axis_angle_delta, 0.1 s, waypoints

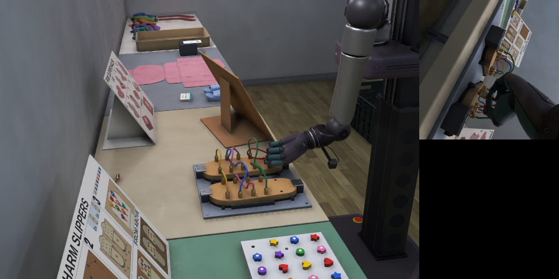R 476 256 62, 77 -55 -34, 58 82 -2, 0, tips 17 38 106, 19 52 108, 6 43 67, -10 40 60, -21 40 54. Base. Camera 764 1444 689, -9 -90 -42, -99 12 -4

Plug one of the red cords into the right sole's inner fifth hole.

position: -0.3 0.0 -0.7; rotation: 0.35 0.94 -0.01 0.8; thumb: 0.3 1.9 -1.2; index: 0.4 -1.9 -1.3; middle: 0.0 0.0 -0.3; ring: 0.0 0.1 -0.2; little: 0.0 0.1 -0.2
base: 0.0 0.0 0.0
